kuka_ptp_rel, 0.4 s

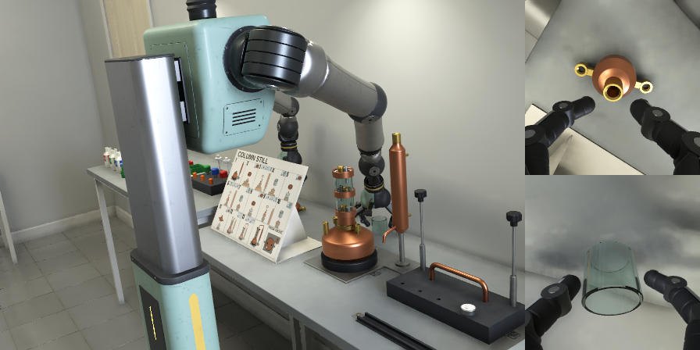R joints 69 -10 -121 40 -36 -2 24, 635 102 36, 29 23 -93, -56 83 3, 57, tips 0 -39 145, 23 102 129, 0 37 147, -23 102 129. L joints 80 41 -126 48 -54 19 -129, 586 505 91, -2 4 -100, 57 -82 -4, 31, tips 0 26 145, 23 -103 129, 0 -24 146, -23 -101 131. Torso joints 840. Base. Camera -519 -1119 674, 50 83 -26, 83 -54 -11

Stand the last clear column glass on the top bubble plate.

R: PTP_REL {A1 -0.22, A2 -0.14, A3 -0.09, A4 -0.38, A5 0.11, A6 0.10, A7 -0.12}
R: GRIP(58.0)
L: PTP_REL {A1 -0.02, A2 -0.04, A3 -0.01, A4 -0.08, A5 0.00, A6 0.05, A7 -0.02}
L: GRIP(32.0)
L: SET_index({index_x 0.0, index_y -1.7, index_z -1.8})
L: SET_ring({ring_x 0.0, ring_y -1.8, ring_z -0.9})
